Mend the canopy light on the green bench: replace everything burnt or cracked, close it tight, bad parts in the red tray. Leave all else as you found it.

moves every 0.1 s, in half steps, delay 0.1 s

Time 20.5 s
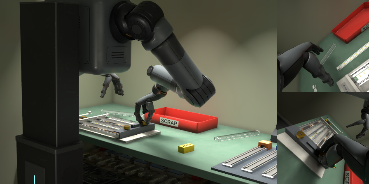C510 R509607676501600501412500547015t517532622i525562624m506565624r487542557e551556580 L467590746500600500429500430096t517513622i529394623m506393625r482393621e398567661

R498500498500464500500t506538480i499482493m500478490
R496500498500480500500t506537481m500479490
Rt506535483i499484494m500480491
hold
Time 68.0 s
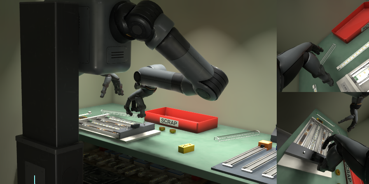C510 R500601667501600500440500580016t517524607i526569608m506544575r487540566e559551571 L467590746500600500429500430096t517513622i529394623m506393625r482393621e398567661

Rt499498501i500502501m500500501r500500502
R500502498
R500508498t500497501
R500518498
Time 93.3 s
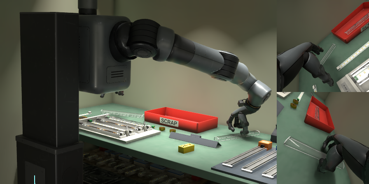C510 R610618674500600500463500593021t517520608i526573609m506544575r487540567e571539588 L467591746500600500428500430096t517513622i529394623m506393625r482393621e399580666

R498520500
hold
R500508500
Rt501500500
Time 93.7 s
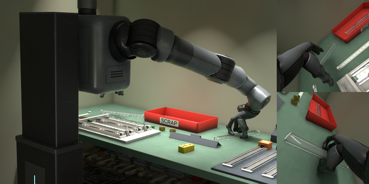C510 R610622674500600500463500593021t517520607i526572608m506544575r487540567e569541591 L467590746501600500428501430096t517513622i529394623m506393625r482393621e399580666

hold
R500506500i500501502
R500498498500500500500t501499501
R500492498
R500492500
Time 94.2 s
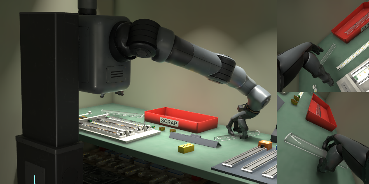C510 R610622674500600500463500593022t518520608i526573609m506544575r487540567e569541590 L467591746500600500428500430096t517513622i529394623m506393625r482393621e399580666

Rt499500500
Ri500500499
R500498500
hold
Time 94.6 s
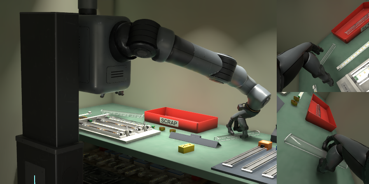C510 R610621674500600500463500593022t517520608i526573609m506544575r487540567e570540589 L467591746500600500428500430096t517513622i529394623m506393625r482393621e399580666

hold
R502500500
R502498500
hold
hold
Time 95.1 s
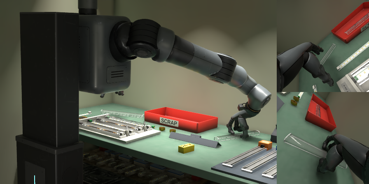C510 R610621674500600500463500593022t517520608i526573609m506544575r487540567e570540590 L467591746500600500428500430096t517513622i529394623m506393625r482393621e399580666

hold
Rt500505500i499495500
hold
Ri499495500
Rt500502500i499495500
Ri499495500
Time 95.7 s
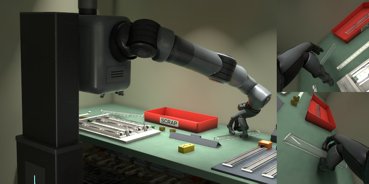C510 R610621674500600500463500593015t517524608i526568609m506544575r487540567e570540590 L467591746500600500428500430096t517513622i529394623m506393625r482393621e399580666

Rt500502500i499495500
Rt500500499i500499499
Rt501503498i500497498m500500498r500500498
Rt501506498i500495497m500500497r500500497
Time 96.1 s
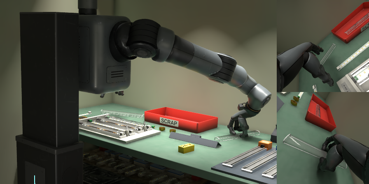C510 R610621674500600500463500593013t517524608i526564609m506544575r487540567e570540590 L467591746500600500428500430096t517513622i529394623m506393625r482393621e399580666

Rt501506498i500494497
R500500500t501507498i500492497m500500497r500500497
Rm500500497r500500497
R500496500m500500497
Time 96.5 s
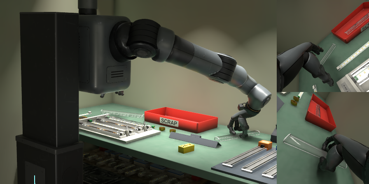C510 R610621674500600500463500593012t517526607i526565609m506544571r487540563e570540590 L467591746500600500428500430096t517513622i529394623m506393625r482393621e399580666

R500490500m500500497r500500497
R500480500e509484491
R500468500m500500497r500501497e512478485
R500464500e512478483
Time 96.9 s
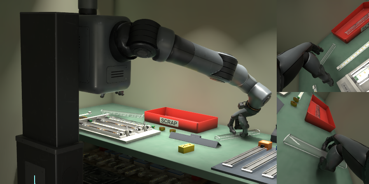C510 R610619674500600500463500593012t517526608i526565609m506544568r487540560e571539588 L467591746500600500428500430096t517513622i529394623m506393625r482393621e399580666

R498470500i499491496m500500497r500501498
R500480500
R500490500
Rm500501499r500501499
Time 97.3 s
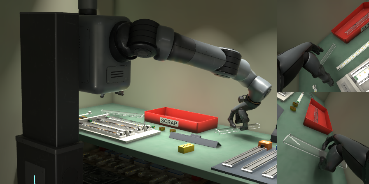C510 R610612674500600500463500593012t517526608i526565609m506544565r487542557e573535586 L467591746500600500428500430096t517513622i529394623m506393625r482393621e399580666

hold
hold
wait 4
R498488500
R496474499
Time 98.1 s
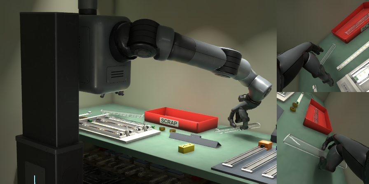C510 R610612674500600500463500593012t517526608i526565609m506545564r486543557e573535585 L467591746500600500428500430096t517513622i529394623m506393625r482393621e399580666

R482454502500506500500
R460446501500512500500
R427458503500520500500
R401482505500526500500e513452445
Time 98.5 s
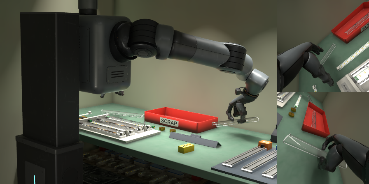C510 R606604675500600500467500594012t517526608i526565609m506545564r486543557e576529578 L467591746500600500428500430096t517513622i529394623m506393625r482393621e399580666

R384494507500530500500
R376500506500530500500
R374502508502530502500
R374500508502532502500
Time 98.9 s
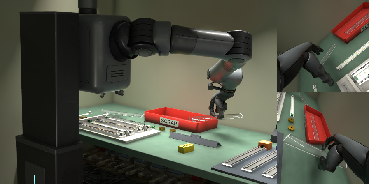C510 R583601675501600500487501599012t517526608i526565609m506545564r486543557e578521569 L467591746500600500428500430096t517513622i529394623m506393625r482393621e399580666

R376498508502532500500
R380496511502532500500
R378496511502534500500 L500500500
R376498510502534500500
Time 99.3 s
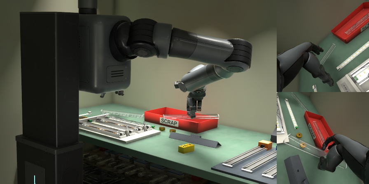C510 R556601677501600500510500599012t517526608i526565609m506545564r486543557e577529569 L467590746500600500428500430096t517513622i529394623m506393625r482393621e399580666

R378498509502534500500
R376498508500534500500e467560570
R376500508500532498500e457556585
R376500508500532498500e444554590
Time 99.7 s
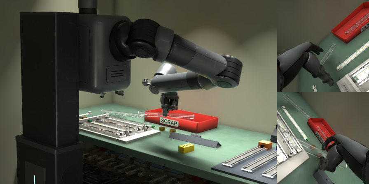C510 R530601679500600501535499594012t517526608i526565609m506545564r486543557e571543580 L467591746500600500428500430096t517513622i529394623m506393625r482393621e399580666

R376500508500532500500e430554592
R376500508500532500500e418550590
R376498506500532500500e404546588
R374498506500532500500e391540583
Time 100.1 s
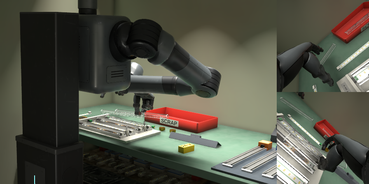C510 R503601681501600501556499583012t517526608i526565609m506545564r486543557e557555599 L467591746500600500428500430096t517513622i529394623m506393625r482393621e399580666

R376502506500532500500e382532574
R382504507500530498500
R411526505500522500500
R449552502500512500500e453498524
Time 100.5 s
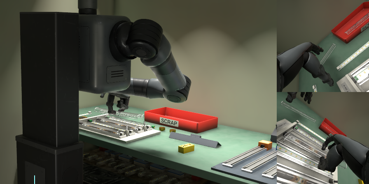C510 R477602682502600501574498567012t517526608i526565609m506545564r486543557e532562615 L467591746500600500428500430096t517513622i529394623m506393625r482393621e399580666

R482554500e489480521
R498540500e506476519
R502522500500500502500e507486511
hold
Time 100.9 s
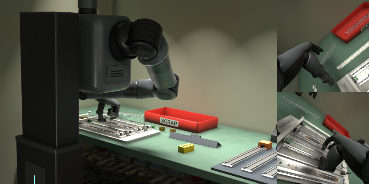C510 R470612683502600501578498562012t517526608i526565609m506545564r486543557e526560619 L467591746500600500428500430096t517513622i529394623m506393625r482393621e399580666

hold
hold
hold
R502500500498500502500
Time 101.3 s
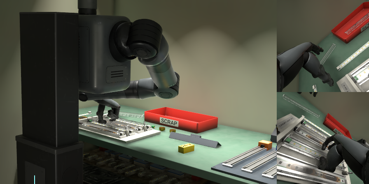C510 R470613683502600501578498562012t517526608i526565609m506545564r486543557e527559620 L467591746500600500428500430096t517513622i529394623m506393625r482393621e399580666

R502502502495500505500
R503504504491498511500
R505504505488498513500
R506502503489500511500
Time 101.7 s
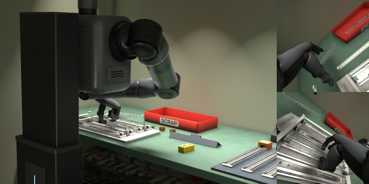C510 R470613683497600497578504563012t517526608i526565609m506545564r486543557e528560619 L467591746500600500428500430096t517513622i529394623m506393625r482393621e399580666

R504502502493500507500
R502506500498500504500
R500510500
R500510498
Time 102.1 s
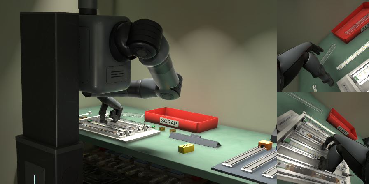C510 R471614684492599491577512562012t517526608i526565609m506545564r486543557e529560618 L467591746500600500428500430096t517513622i529394623m506393625r482393621e399580666

R500514498
hold
hold
R500506498
